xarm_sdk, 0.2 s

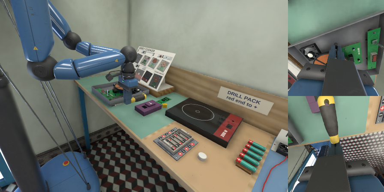R 351 -318 971, 0 0 -100, -1 -100 0, 5. L 505 -82 914, 0 0 -100, -87 50 0, 8. Base. Camera -3 -820 1295, 61 66 -43, 76 -65 7
right.set_servo_cartesian([351.5, -317.6, 971.4, -179.9, 0.2, -0.7])
right.set_gripper_position(44)
left.set_servo_cartesian([504.6, -82.3, 914.0, 180.0, 0.2, -120.0])
left.set_gripper_position(70)
base.move(0.0, 0.0, 0.0)

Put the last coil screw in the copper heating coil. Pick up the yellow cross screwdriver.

right.set_servo_cartesian([351.7, -317.6, 971.5, -179.9, 0.1, -0.7])
right.set_gripper_position(3)
left.set_servo_cartesian([504.7, -82.3, 913.7, 180.0, 0.2, -120.0])
left.set_gripper_position(205)
